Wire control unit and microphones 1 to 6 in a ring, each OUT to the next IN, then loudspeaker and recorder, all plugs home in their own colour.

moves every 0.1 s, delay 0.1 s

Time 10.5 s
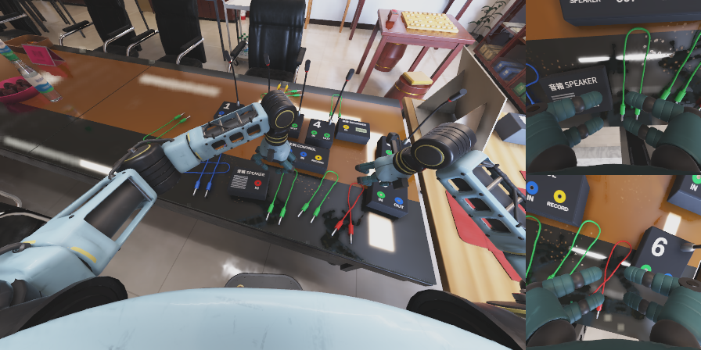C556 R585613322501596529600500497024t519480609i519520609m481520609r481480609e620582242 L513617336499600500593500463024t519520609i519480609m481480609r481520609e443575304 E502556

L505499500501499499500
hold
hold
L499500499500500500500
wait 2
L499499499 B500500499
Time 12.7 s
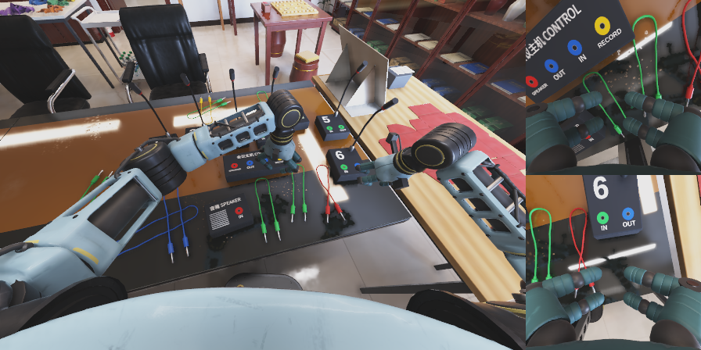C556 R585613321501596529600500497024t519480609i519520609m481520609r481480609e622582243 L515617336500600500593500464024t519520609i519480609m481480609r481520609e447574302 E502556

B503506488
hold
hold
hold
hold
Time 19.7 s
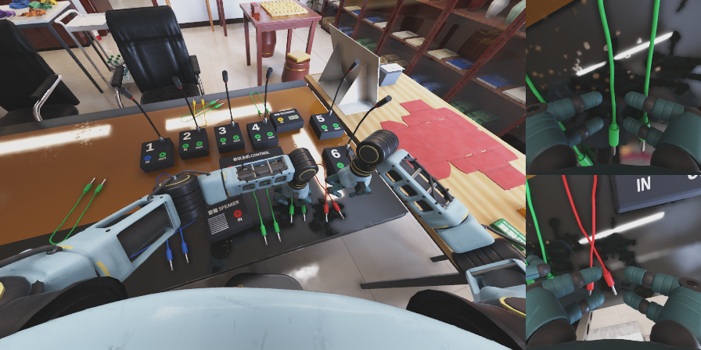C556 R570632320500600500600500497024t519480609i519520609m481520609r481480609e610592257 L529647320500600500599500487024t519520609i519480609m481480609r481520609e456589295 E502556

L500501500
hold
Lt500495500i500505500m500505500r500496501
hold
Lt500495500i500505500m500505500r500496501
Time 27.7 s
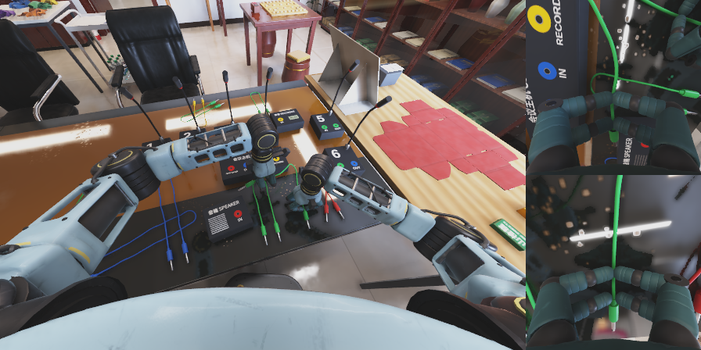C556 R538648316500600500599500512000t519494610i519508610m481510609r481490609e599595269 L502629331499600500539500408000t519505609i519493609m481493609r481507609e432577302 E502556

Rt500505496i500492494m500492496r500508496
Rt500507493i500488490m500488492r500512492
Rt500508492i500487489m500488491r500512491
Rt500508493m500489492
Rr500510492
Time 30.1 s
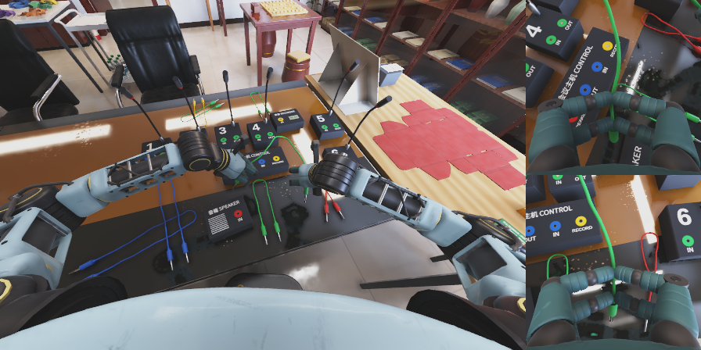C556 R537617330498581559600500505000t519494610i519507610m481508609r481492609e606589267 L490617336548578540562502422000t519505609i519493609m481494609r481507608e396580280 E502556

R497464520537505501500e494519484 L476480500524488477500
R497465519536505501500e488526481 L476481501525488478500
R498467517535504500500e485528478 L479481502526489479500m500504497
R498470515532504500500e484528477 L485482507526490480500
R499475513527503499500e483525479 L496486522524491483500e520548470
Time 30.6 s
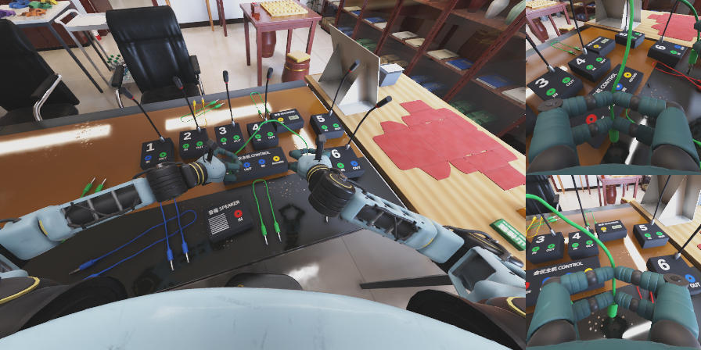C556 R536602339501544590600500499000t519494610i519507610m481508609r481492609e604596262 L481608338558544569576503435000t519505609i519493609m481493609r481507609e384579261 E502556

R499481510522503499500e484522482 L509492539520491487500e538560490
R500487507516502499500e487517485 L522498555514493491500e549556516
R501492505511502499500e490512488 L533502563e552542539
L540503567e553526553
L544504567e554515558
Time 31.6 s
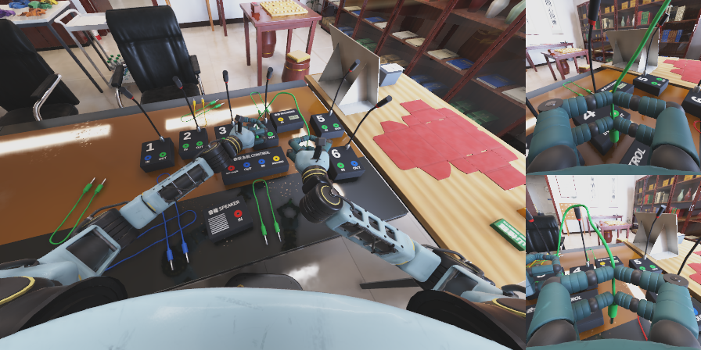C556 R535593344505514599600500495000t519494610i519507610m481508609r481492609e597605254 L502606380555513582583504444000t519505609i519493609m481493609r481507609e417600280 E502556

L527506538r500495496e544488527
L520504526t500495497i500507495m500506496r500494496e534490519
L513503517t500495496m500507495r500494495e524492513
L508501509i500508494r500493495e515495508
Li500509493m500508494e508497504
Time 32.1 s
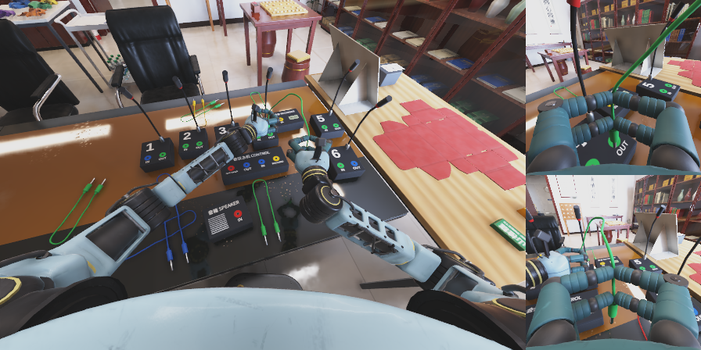C556 R535593344505514599600500495000t519494610i519507610m481508609r481492609e597605254 L512609394555513582583504444000t519505609i519493609m481493609r481507609e433596290 E502556

Li500507495m500506496r500494496
Lt500496497i500506496m500505496r500495497
hold
hold
hold
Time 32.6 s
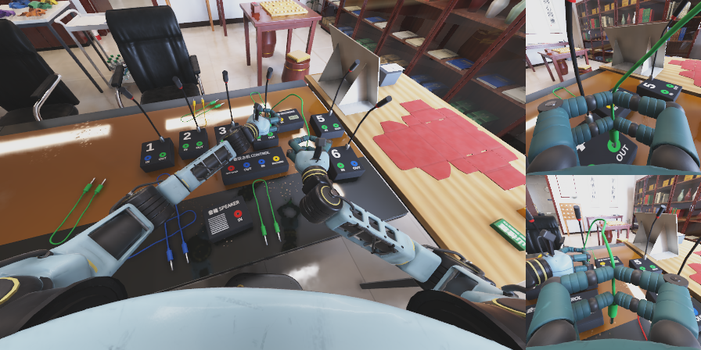C556 R535593344505513599600500495000t519494610i519507610m481508609r481492609e597605254 L513609396555513582583504444000t519505609i519493609m481493609r481507609e435596290 E502556

L498498496
L496497493
L494497491
L494497491
L496497493
hold
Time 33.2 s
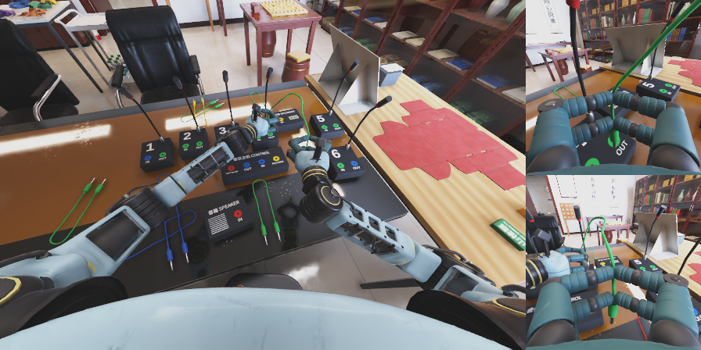C556 R535593344505513599600500495000t519494610i519507610m481508609r481492609e597605254 L512608393555513582583504444000t519505609i519493609m481493609r481507609e433596289 E502556

hold
hold
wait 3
L502500503501500500500
L504501508
L506502510502500499500
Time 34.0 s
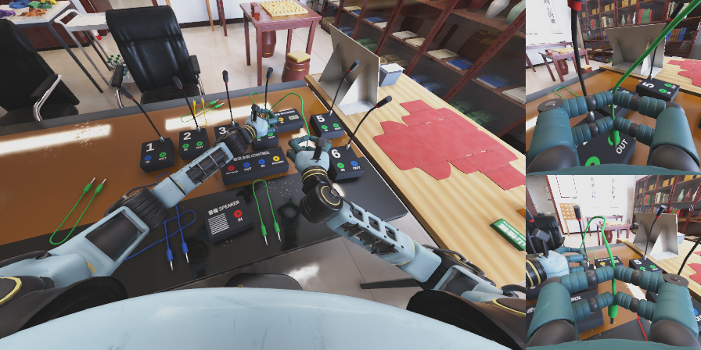C556 R535593344505513599600500495000t519494610i519507610m481508609r481492609e597605254 L512608393555513582583504444000t519505609i519493609m481493609r481507609e432597289 E502556

L505502510
L504502506
hold
hold
hold
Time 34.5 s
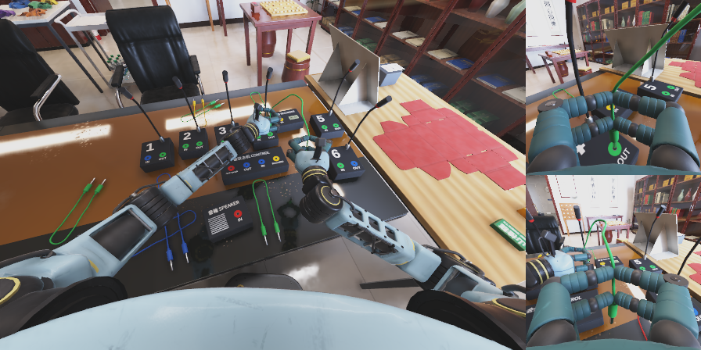C556 R535593344505513599600500495000t519494610i519507610m481508609r481492609e597605254 L513609397555512583583504444000t519505609i519493609m481493609r481507609e437596290 E502556

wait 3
L500501500499500501500
L500503500498500502500
L501504501
L501505501
L501506502499499501500
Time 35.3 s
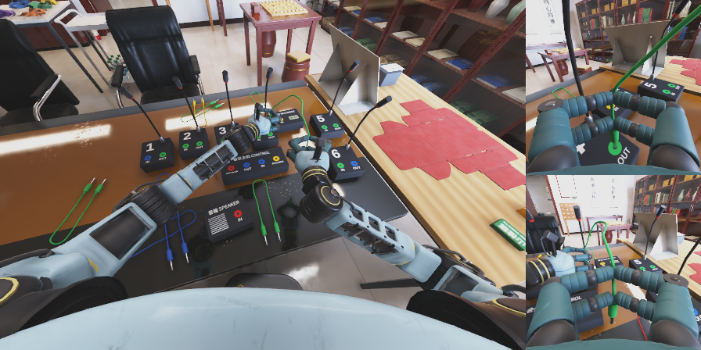C556 R535593344505513599600500495000t519494610i519507610m481508609r481492609e597605254 L514610397555514582583505444000t519505609i519493609m481493609r481507609e437595291 E502556

L501506502
L501506501
L501506501
L500506500
L500505499
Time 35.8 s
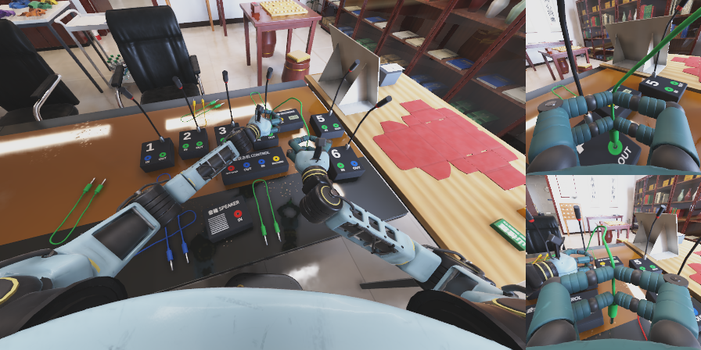C556 R535593344505513599600500495000t519494610i519507610m481508609r481492609e597605254 L514613398554515583583505445000t519505609i519493609m481493609r481507609e439595291 E502556

hold
L500501498
hold
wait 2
L499503500
L500508500
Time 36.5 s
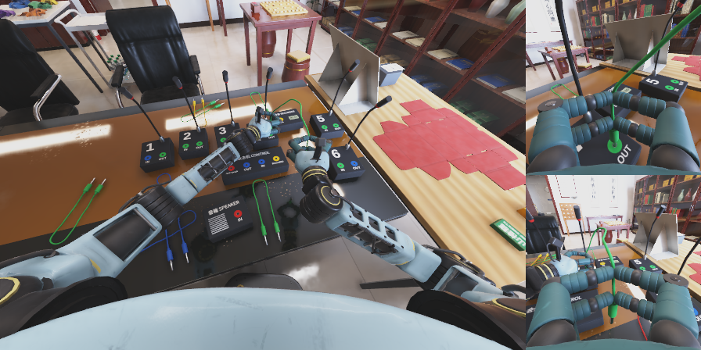C556 R535593344505513599600500495000t519494610i519507610m481508609r481492609e597605254 L514614398554515583583505445000t519505609i519493609m481493609r481507609e440596290 E502556

L500512500
L500514500
L500515500i500507495m500506496r500495496
L500514499t500495496i500508494m500507495r500493495
L499513499
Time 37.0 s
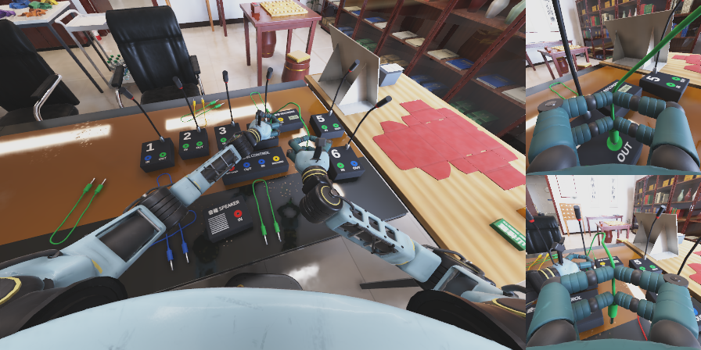C556 R535593344505513599600500495000t519494610i519507610m481508609r481492609e597605254 L515618399554514583583505445000t519505609i519493609m481493609r481507609e443597290 E502556

L499512499t500497498i500505497m500504497r500496497
hold
hold
hold
hold
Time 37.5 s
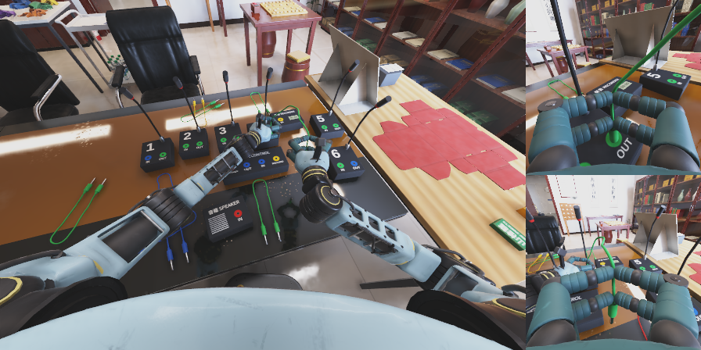C556 R535593344505513599600500495000t519494610i519507610m481508609r481492609e597605254 L515621399554514583583505445000t519505609i519493609m481492609r481507609e445598290 E502556

L499506499
L499507499
hold
hold
L499502500r500497498
L499498500
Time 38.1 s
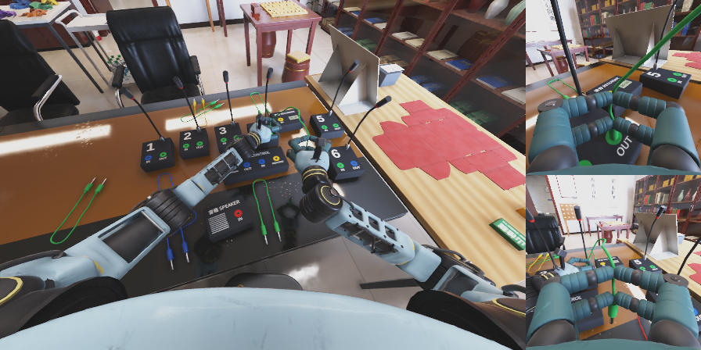C556 R535593344505513599600500495000t519494610i519507610m481508609r481492609e597605255 L515621399554515583583505445000t519505609i519493610m481492609r481507608e446598290 E502556

L499497500t500501499i500501498m500501499r500501500
Lt500509500i500493499m500493500r500508501
Lt500514500i500488500m500488501r500512501
R500499499 Lt500513500i500488500m500488501r500512501
L500498499m500492500
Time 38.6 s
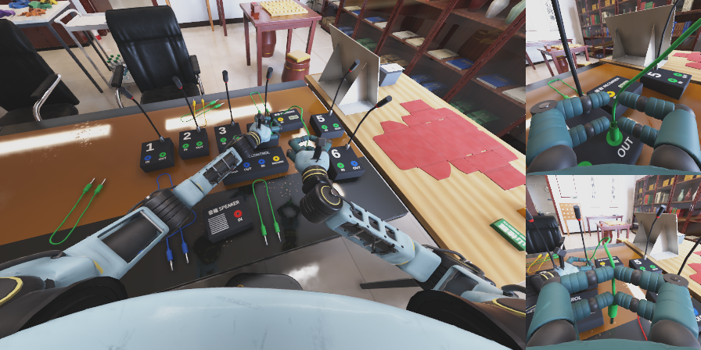C556 R535593344505514599600500495000t519494610i519507610m481508609r481492609e597605254 L515621399554515583583505445013t519515609i519486609m481485609r481515609e445598289 E502556

Lt500503500r500504500
hold
hold
hold
hold
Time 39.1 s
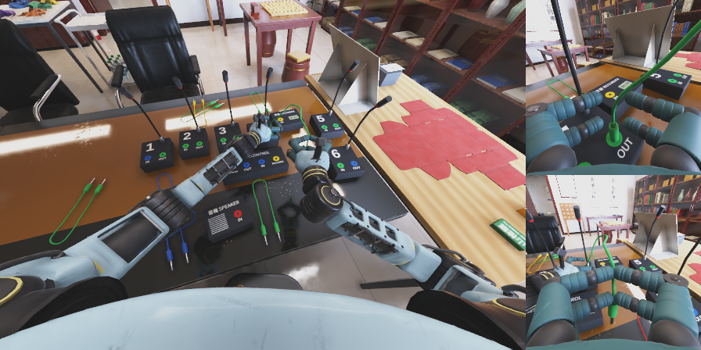C556 R535593344505513599600500495000t519494610i519507610m481508609r481492609e597605254 L515621399554515583583505445024t519520609i519480609m481480609r481520609e445598289 E502556

R503511501501500499500e497506489 L492496488
R508522506503501498500e493511478 L485494477
R516528520504501498500e489514474 L475492461e450516477
R524527536504501498500e484515479 L469490450
R532521552e478515490 L463490440
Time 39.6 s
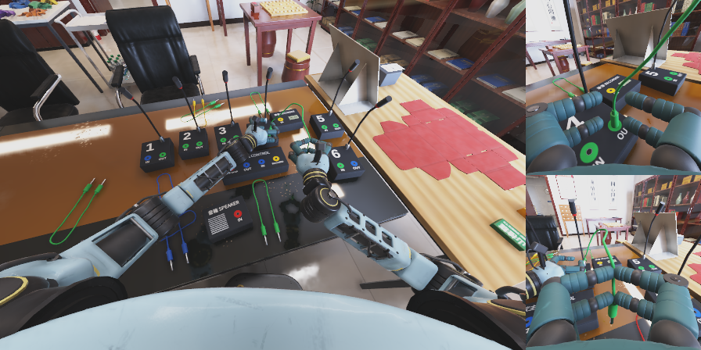C556 R539599348506511599600498494000t519494610i519507610m481508609r481492609e596607249 L509619391554515583583505445024t519520609i519480609m481480609r481520609e437601286 E502556

R537515563501500499500e473513502 L459491434
R540510568e479506518 L457491431
R541507570 L456491429
R541506571e486493539 L456491429
R541506572 L456491429501501500500
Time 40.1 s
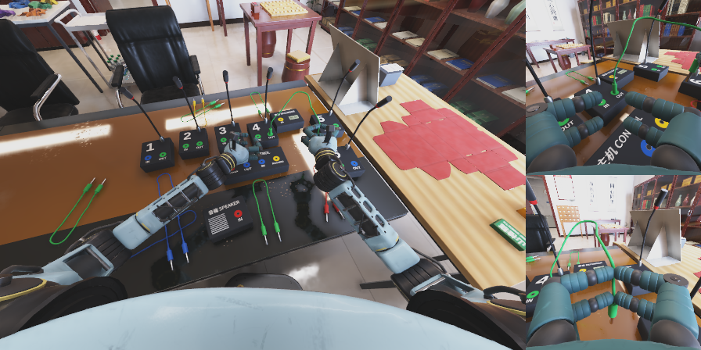C556 R553605373506509599600497494000t519494610i519507610m481508609r481492609e588611251 L493616366554515583583505445024t519520609i519480609m481480609r481520609e412605268 E502556

R539506568 L456490430
R536506562 L456489430
R530506551e484485538 L459486434500501499500
R524505541 L463483441499500498500
R516504529 L471481452498500498500
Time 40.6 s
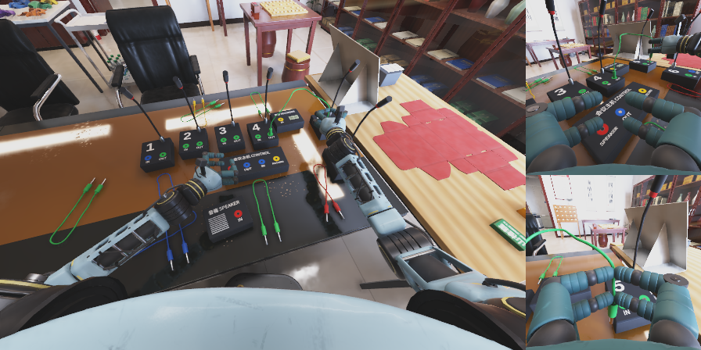C556 R568608398506509599600497494000t519494610i519507610m481508609r481492609e583606268 L475612339554515583583504445024t519520609i519480609m481480609r481520609e394599240 E502556

R511501519 L478480464498500498500
R506500511 L486482476498500498500
L491486485
L495491492499500499500
L498495496
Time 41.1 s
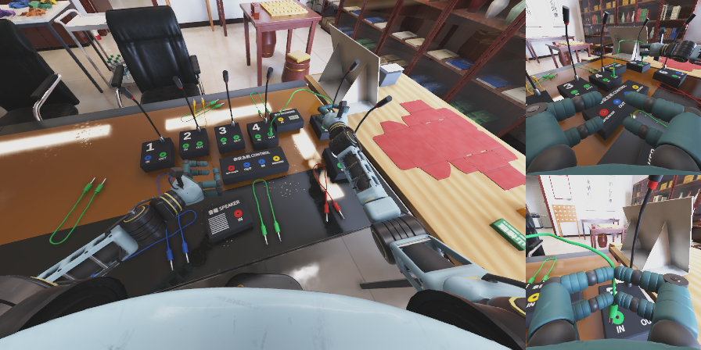C556 R572609405506509599600497494000t519494610i519507610m481508609r481492609e579603274 L467605328555517582583500444024t519520609i519480609m481480609r481520609e387587226 E502556

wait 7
R501499499 L501500499
hold
hold
R501499499
hold
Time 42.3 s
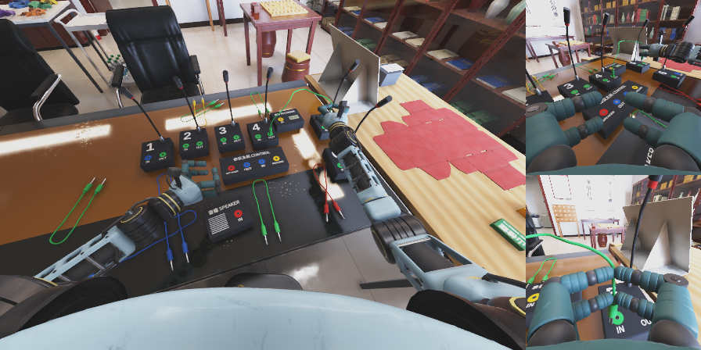C556 R572609405506509599600497494000t519494610i519507610m481508609r481492609e579603274 L467605327555517582583500444024t519520609i519480609m481480609r481520609e386586225 E502556

hold
R504499503500500499500
R507500506499500499500
R508500508
R507501507499500499500
R505503505
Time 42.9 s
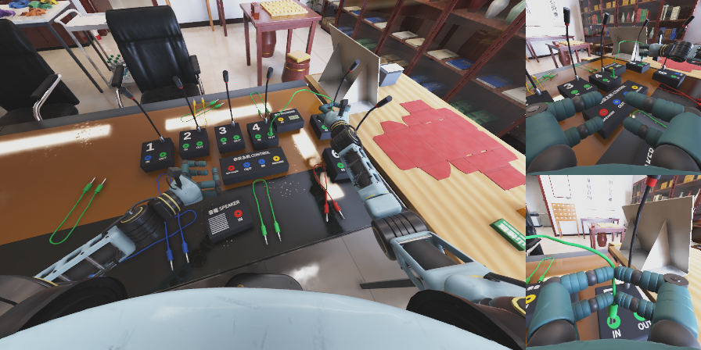C556 R573609407506510599600496494000t519494610i519507610m481508609r481492609e580601276 L467605327555517582583500444024t519520609i519480609m481480609r481520609e386586225 E502556

R503505504
R502505503
R501506503
R501506502
R500506502
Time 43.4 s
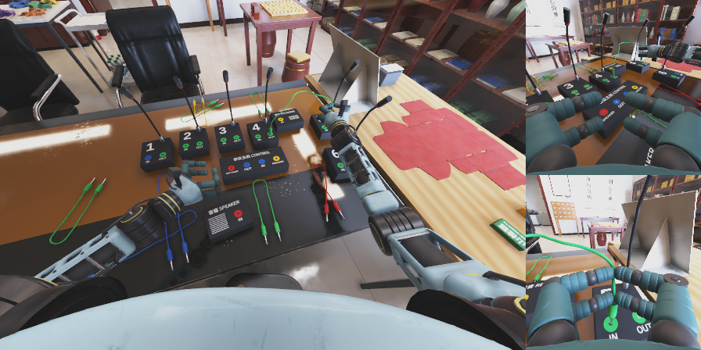C556 R575611409506510599600496494000t519494610i519507610m481508609r481492609e578600278 L467605327555517582583500444024t519520609i519480609m481480609r481520609e386586225 E502556

R500506500
R500505499
R501504498
hold
hold
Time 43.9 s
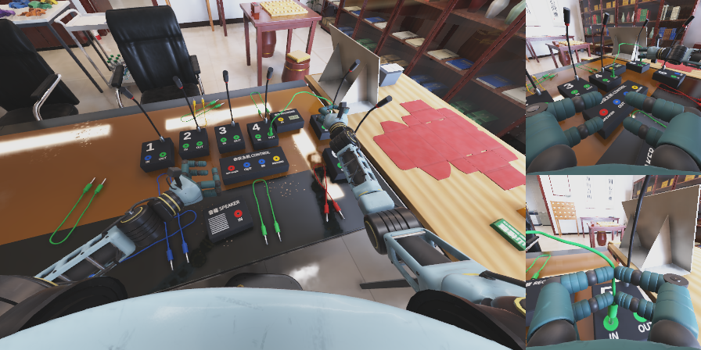C556 R575614409506510599600496494000t519494610i519507610m481508609r481492609e575600278 L467605327555517582583500444024t519520609i519480609m481480609r481520609e386586225 E502556

hold
R500499499
hold
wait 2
R500503499
R500507500
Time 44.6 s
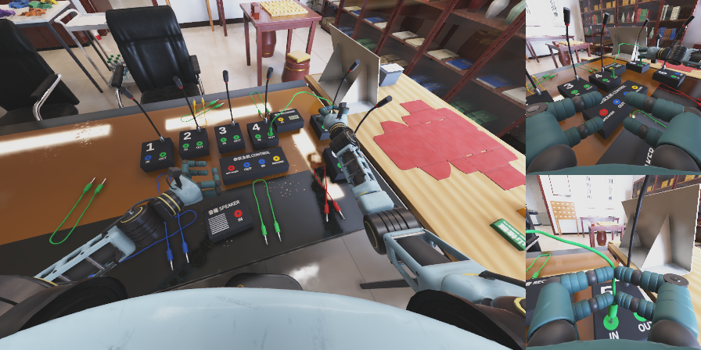C556 R575614409506510599600496494000t519494610i519507610m481508609r481492609e575601278 L467605327555517582583500444024t519520609i519480609m481480609r481520609e386586225 E502556

R499511500
R498513500
R499514499
R499515499
R500513499
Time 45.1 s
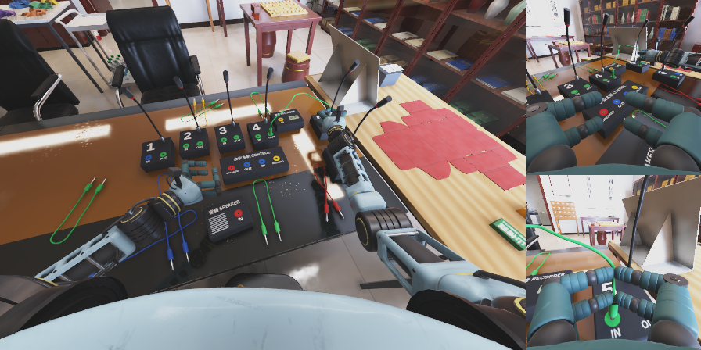C556 R574618410506510599600496494000t519494610i519507610m481508609r481492609e571601280 L467605327555517582583500444024t519520609i519480609m481480609r481520609e386586226 E502556

R501512499
hold
hold
hold
hold
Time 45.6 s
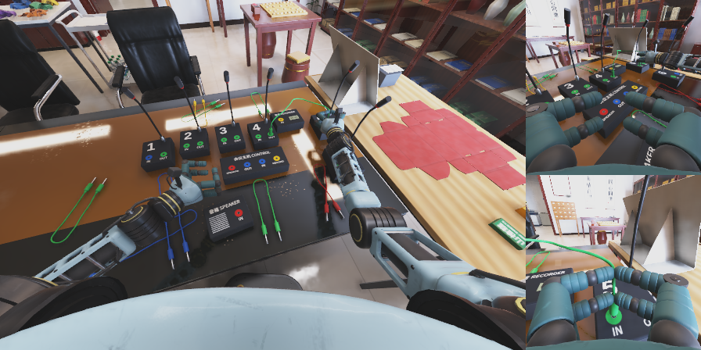C556 R574619411506510599600496494000t519494610i519507610m481508608r481493608e567601282 L467605328555517582583500444024t519520609i519480609m481480609r481520609e387587227 E502556

hold
hold
R502510498
R502511498
hold
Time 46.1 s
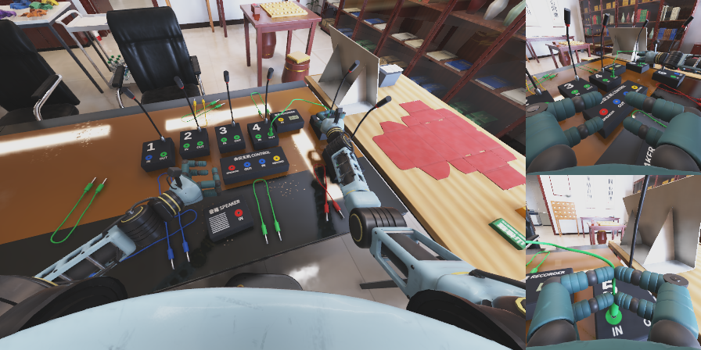C556 R574619411506510599600496494000t519494610i519507610m481508608r481493608e567600282 L467605328555517582583500444024t519520609i519480609m481480609r481520609e387587227 E502556

hold
R502511499 L502500502
hold
hold
hold
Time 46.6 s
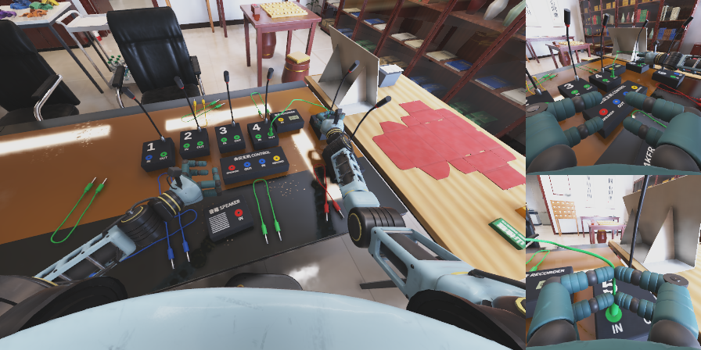C556 R574621411506510599600495494000t519494610i519507610m481508608r481493608e567600282 L467604328555517582583500444024t519520609i519480609m481480609r481520609e386586227 E502556

hold
R502505498
R502506499
R502507499
hold
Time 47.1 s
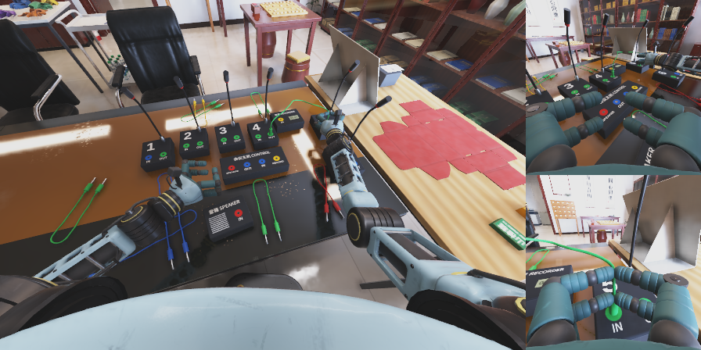C556 R574621410506510599600496494000t519494610i519507610m481508608r481493608e566601281 L467604328555517582583500444024t519520609i519480609m481480609r481520609e386586226 E502556

hold
hold
hold
R501506499
R501508499
hold
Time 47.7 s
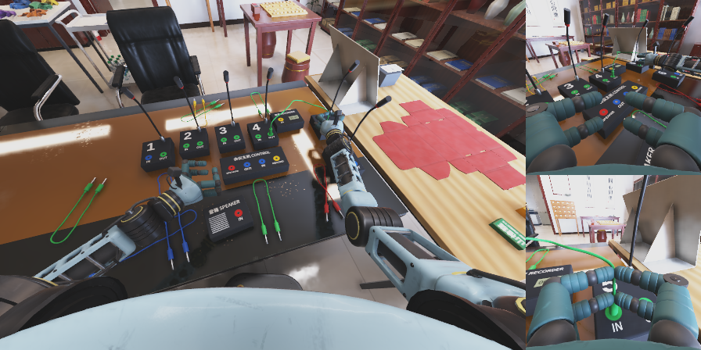C556 R574622411506510599600496494000t519494610i519507610m481508608r481493608e565600282 L467604328555517582583500444024t519520609i519480609m481480609r481520609e386586227 E502556

R502507499
R502503499
R502499499
Rt500499498i500499497m500500499r500499499
Rt500492500i500507499m500507501r500492501
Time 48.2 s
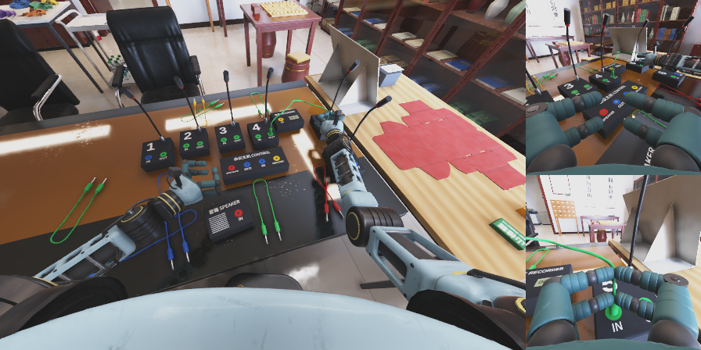C556 R574622410506511599600496494000t519494610i519507610m481508608r481493608e565600281 L467605328555517582583500444024t519520609i519480609m481480609r481520609e386586226 E502556

Rt500487500i500512499m500512501r500488501
Rt500488500i500512500m500512501r500487502
hold
R500497498m500503500r500496500
Rt500499500r500499500
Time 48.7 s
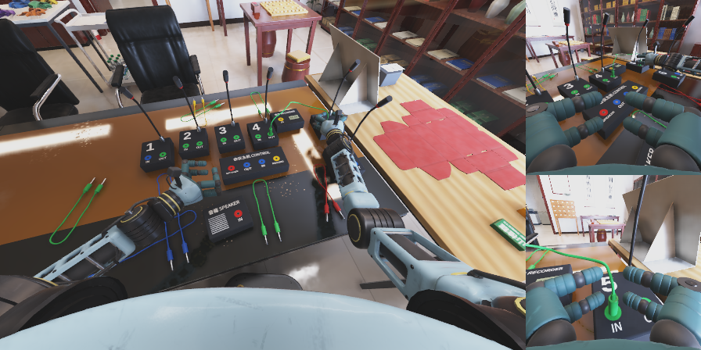C556 R574622410506511599600496494022t519481609i519519609m481520609r481480609e566601280 L467604327555517582583500444024t519520609i519480609m481480609r481520609e386586225 E502556

hold
hold
hold
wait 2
R501496487
R498494473
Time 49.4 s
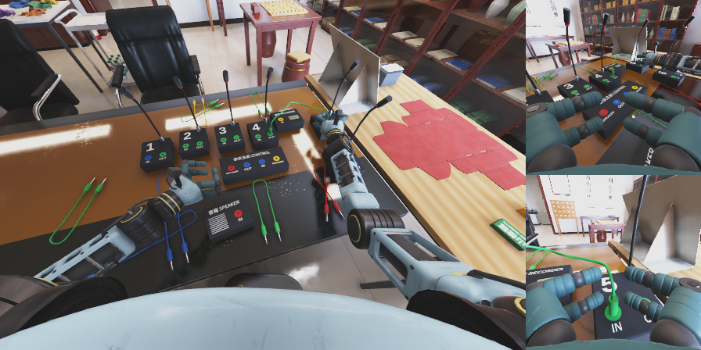C556 R574621410506510599600496494024t519480609i519520609m481520609r481480609e566601280 L467604327555517582583500444024t519520609i519480609m481480609r481520609e386586225 E502556

R491493456
R481492444
R473492434
R467491429e513524438
R464491427e505521437
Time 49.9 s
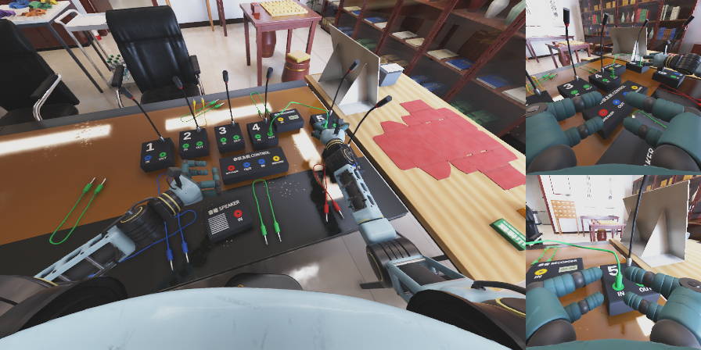C556 R569619391507511599600495494024t519480609i519520609m481520609r481480609e577610264 L467604327555517582583500444024t519520609i519480609m481480609r481520609e386586225 E502556

R463490427e498517438
R463490427e492514439
R462490428500499500500e490509440
R462489429497498500500e495504444
R462489431494496500500e502499451
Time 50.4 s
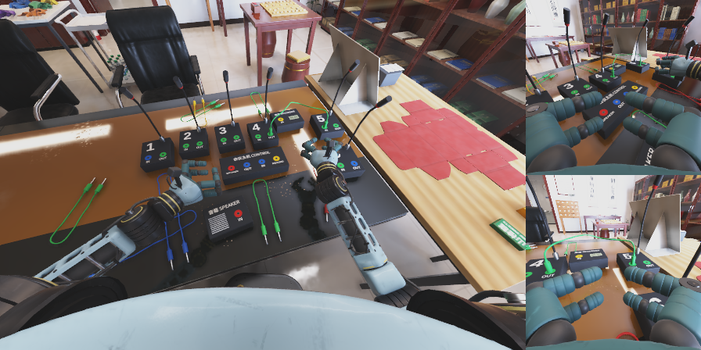C556 R553616363506512599600495495024t519480609i519520609m481520609r481480609e577617239 L467605327555517582583500444024t519520609i519480609m481480609r481520609e386586226 E502556

R463488435488493500500e513495463
R463488440483490500500e521492478
R466488449478486500500e527492497
R469490457474484498500e526493515
R472492465471482497500
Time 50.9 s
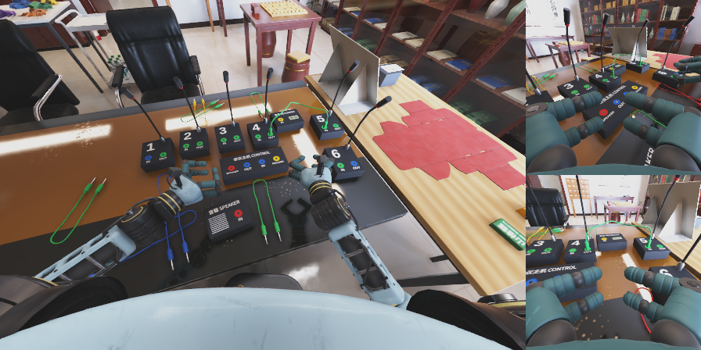C556 R538612340495531595600496507024t519480609i519520609m481520609r481480609e581616226 L467605328555517582583500444024t519520609i519480609m481480609r481520609e386586226 E502556

R473494470470482495500
R474497472468483493500
R475500473468485492500
R475505472467489491500
R476510471466493490500
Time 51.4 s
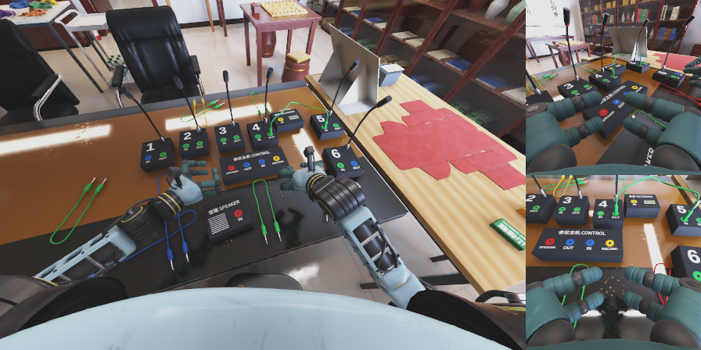C556 R527611328480567572596498529024t519480609i519520609m481520609r481480609e584615239 L467605327555517582583500444024t519520609i519480609m481480609r481520609e386586226 E502556

R476516471466498489500e458500544
R475519471466501490500e467494545
R476523472468504490500e502475563
R481526473469507491500e520464567
R487531475470509491500e520465558
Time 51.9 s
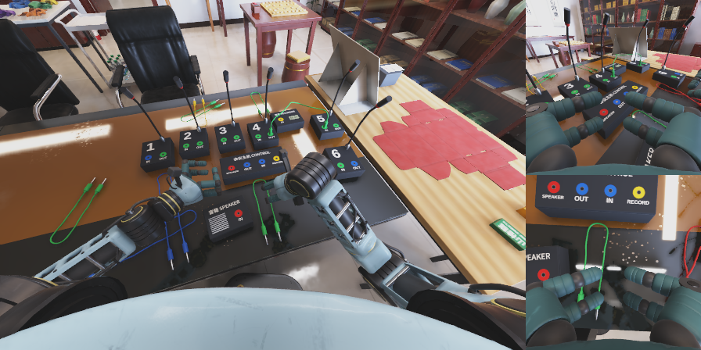C556 R516619316488593535595500532024t519480609i519520609m481520609r481480609e573614258 L467605327555517582583500444024t519520609i519480609m481480609r481520609e386586226 E502556

R491534477471510492500e506475538
R491534480476508494500e499486522
R492533485482506496500e497494510
R495529491489504498500e498499503
R498522495
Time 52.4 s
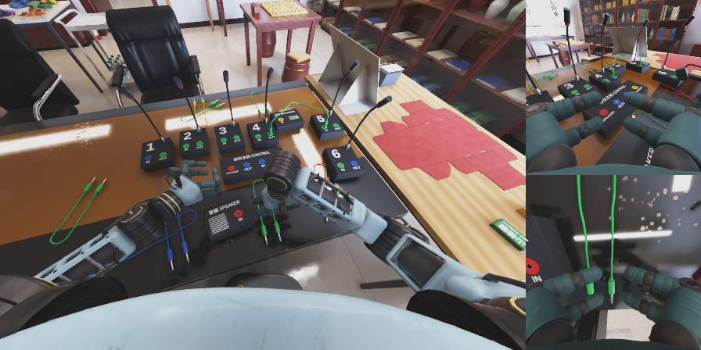C556 R512633307500600503598499521024t519480609i519520609m481520609r481480609e577605273 L467605327555517582583500444024t519520609i519480609m481480609r481520609e386586226 E502556

R500514498
hold
hold
hold
hold
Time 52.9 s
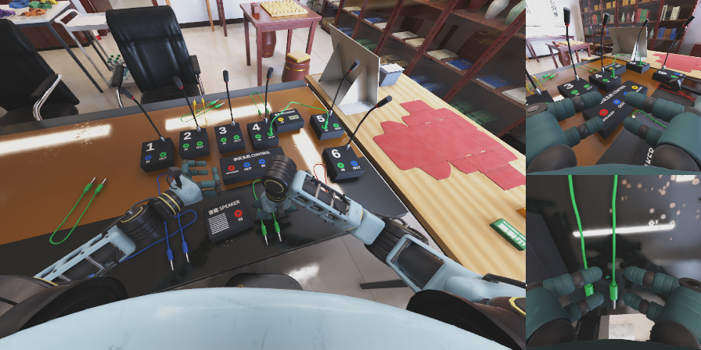C556 R512638306500600500598500520024t519480609i519520609m481520609r481480609e577605273 L467605327555517582583500444024t519520609i519480609m481480609r481520609e386586226 E502556

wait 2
R500500499500499500500
R501502498t500502499i500496498m500496498r500504498
R501512498t500504500i500496500m500496500r500504500
R501522499t500503499i500496498m500496498r500504498
R501526499t500502501i500498501m500498501r500502501
R501523499t500502498i500496498m500496498r500504498
R500516499t500500501i500501501m500501501r500499501
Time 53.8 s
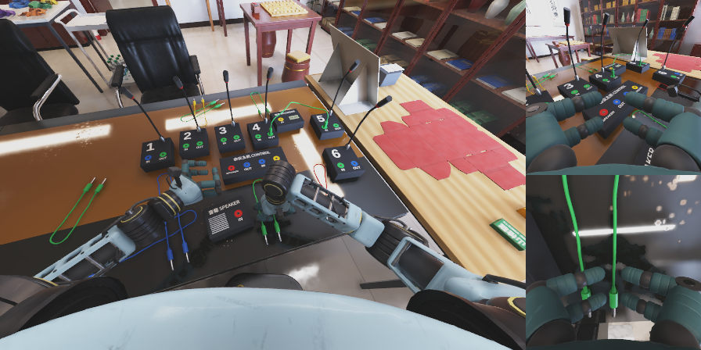C556 R512643306500600500598500521017t519483608i519516608m481516608r481484608e577606271 L467605327555517582583500444024t519520609i519480609m481480609r481520609e386586226 E502556

R501511499t500500501i500501501m500501501r500500501
hold
hold
hold
Rt500505500i500495500m500495500r500505500
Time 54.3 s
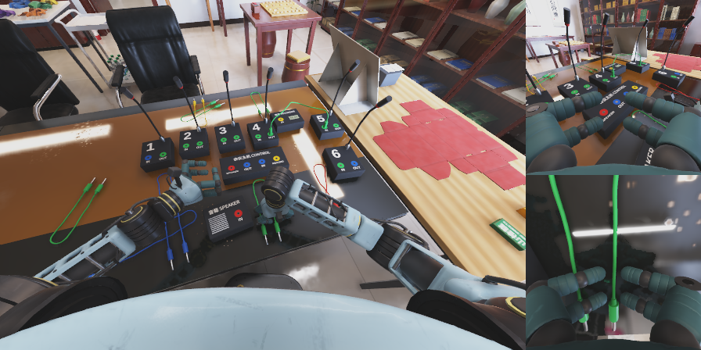C556 R512648306500600500598500521016t519484609i519516609m481516609r481484609e578607270 L467605327555517582583500444024t519520609i519480609m481480609r481520609e386586226 E502556

hold
Rt500505500r500505500
Rt500505500i500495500m500495500r500505500
Rt500505500i500495500m500496500r500505500
Rt500505501m500496501
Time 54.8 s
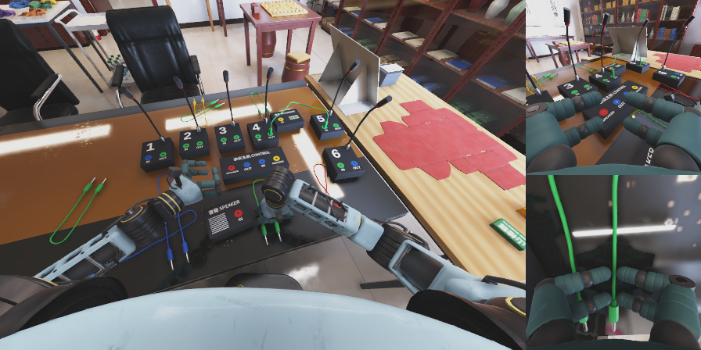C556 R512648306500600500598500521004t519491609i519510609m481510609r481490609e578607270 L467605327555517582583500444024t519520609i519480609m481480609r481520609e386586226 E502556

Rt500505500i500496500m500501500r500499500
Rt500505500i500495500m500501500r500499500
Rt500505500
Rt500502498i500498498m500497498r500503498
Rt500505495i500493494m500492495r500508495
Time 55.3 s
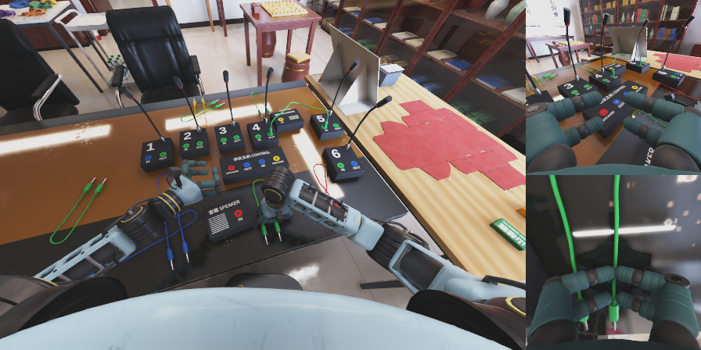C556 R512647306500600500598500521000t519495610i519508610m481511609r481490609e578607270 L467605327555517582583500444024t519520609i519480609m481480609r481520609e386586226 E502556

Rt500507493i500488490m500488492r500512492
Rt500508493i500487490m500488491r500512491
Rm500489492r500511492
R500500499i500488491
Rt500505496i500491494m500493495r500507495
